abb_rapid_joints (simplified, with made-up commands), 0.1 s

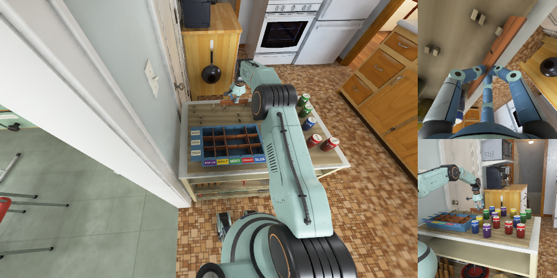R joints 1 62 42 0 58 0, 722 -11 54, 19 -1 -98, 98 0 19, 1, tips 0 -11 147, 6 4 146, -6 4 146. Torso joints 278. Base. Head -4 58. Camera 41 205 684, 53 -4 -85, -7 -100 0
MoveAbsJ [0.7,61.6,41.8,-0.3,58.1,-0.4], v10, fine, tool0;
g_MoveTo 1.0;
Set_thumb [0.0,-11.0,146.9];
Set_index [5.9,4.3,146.4];
Set_middle [-5.7,4.4,146.3];
Set_torso [277.8];
Set_base [0.0,0.0,0.0];
Set_head [-4.1,58.0];

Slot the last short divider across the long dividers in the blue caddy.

MoveAbsJ [0.7,61.6,41.7,-0.3,58.1,-0.4], v10, fine, tool0;
g_MoveTo 37.0;
Set_thumb [0.0,21.0,123.9];
Set_index [-27.1,-15.7,111.4];
Set_middle [27.3,-15.6,111.3];
Set_base [0.0,-0.1,0.0];
Set_head [-4.2,57.9];
